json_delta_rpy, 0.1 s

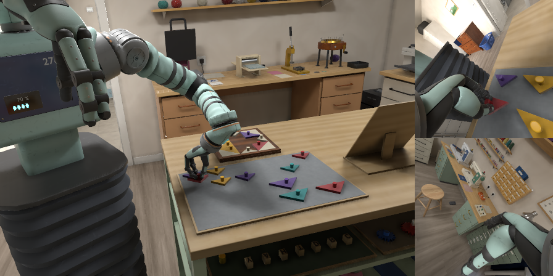R 504 -44 442, -1 0 -100, 100 0 -1, 81, tips 13 -10 103, 18 89 104, 3 90 105. L 151 350 53, 0 0 -100, 85 52 1, 4, tips 13 -28 104, 20 -45 106, 5 -44 105. Base. Camera 829 -135 522, -73 57 -39, 64 77 -6

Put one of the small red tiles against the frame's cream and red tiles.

{"left": {"position": {"x": -3.1, "y": 12.0, "z": 3.4}, "rotation": {"roll": 0.1, "pitch": 0.0, "yaw": 6.0}, "grip": 0.00}}
